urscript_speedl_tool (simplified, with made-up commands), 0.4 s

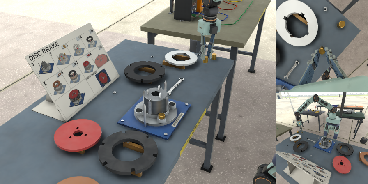R 330 675 1406, 0 100 0, 93 0 36, 24. Base. Camera 758, -1 53 84, 100 3 0

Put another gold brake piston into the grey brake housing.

speedl(in_tool([-0.044, -0.083, -0.074, -0.02, -0.01, -0.25]), a=5)
rq_move(227)
set_base([0.000, 0.000, 0.000])
